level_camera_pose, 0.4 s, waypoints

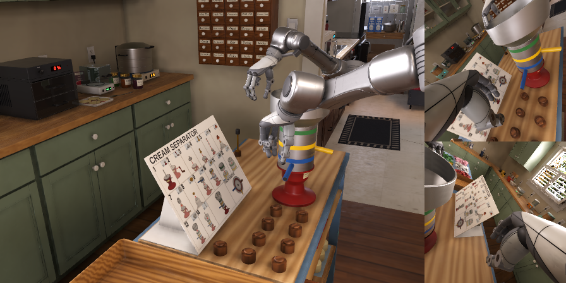R 169 357 1411, -3 100 -2, -90 -4 -43, 36, tips 14 24 134, 26 77 135, 7 77 135, -11 43 71. L 167 410 964, -1 100 0, 42 0 -91, 39, tips 14 -23 134, 26 -79 136, 7 -79 135, -11 -43 71. Base. Camera 679, -1 35 93, 100 2 0
R542589603497600498410496457036t500500500i500500500m500500500r500500500 L542602491499600500542500409039t500500500i500500500m500500500r500500500 B500500500

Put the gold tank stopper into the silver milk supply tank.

R530614629498600499409498458036i500501500 L542602491500600500542500409039i500501499
